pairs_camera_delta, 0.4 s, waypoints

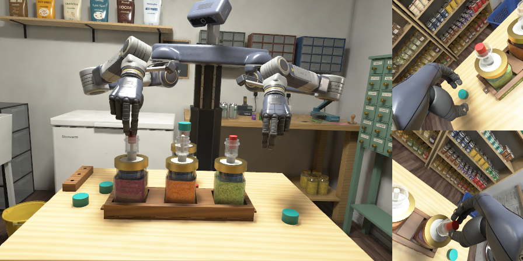R -169 -3 700, -9 98 20, 5 20 -98, 17, tips 15 29 125, 24 61 125, 7 61 126, -10 43 56, -22 42 51. L 203 32 767, -5 98 20, 15 -19 97, 41, tips 15 -19 124, 24 -75 126, 7 -75 126, -10 -40 66, -21 -39 60. Base. Camera 1187, 5 -98 -19

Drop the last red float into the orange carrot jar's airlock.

R: position x=-1 y=-11 z=-2 grip=+35 thumb thumb_x=+0 thumb_y=-18 thumb_z=+0 index index_x=+0 index_y=+21 index_z=+0 middle middle_x=+0 middle_y=+22 middle_z=+0 ring ring_x=+0 ring_y=-3 ring_z=+5 little little_x=+1 little_y=-3 little_z=+4 | L: position x=-58 y=+20 z=+61 rotation rx=-1.0 ry=+16.2 rz=+3.1 thumb thumb_x=+0 thumb_y=+0 thumb_z=+0 index index_x=+0 index_y=+0 index_z=+0 middle middle_x=+0 middle_y=+0 middle_z=+0 ring ring_x=+0 ring_y=+0 ring_z=+0 little little_x=+1 little_y=+0 little_z=-1 | base forward=+0 left=+0 turn_left=+0.0
